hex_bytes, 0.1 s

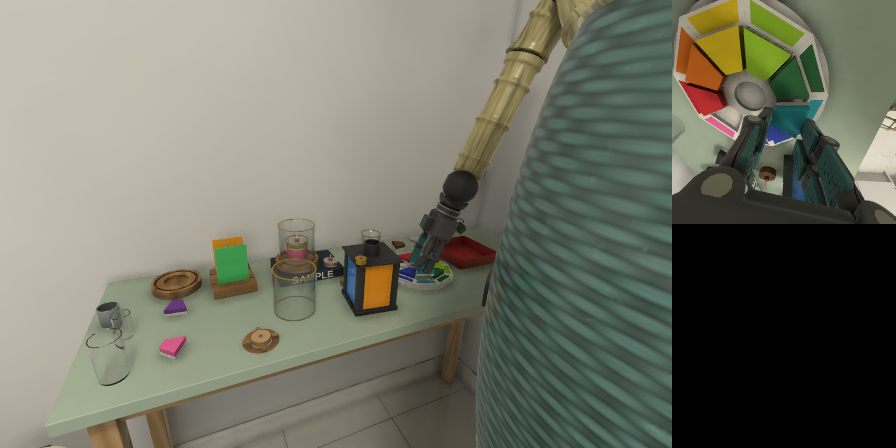R 251 409 812, -33 94 -1, 4 0 -100, 37. Base. Camera 474, 1 35 94, 100 -2 0

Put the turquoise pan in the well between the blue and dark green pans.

80380881E800800800BAC800800800
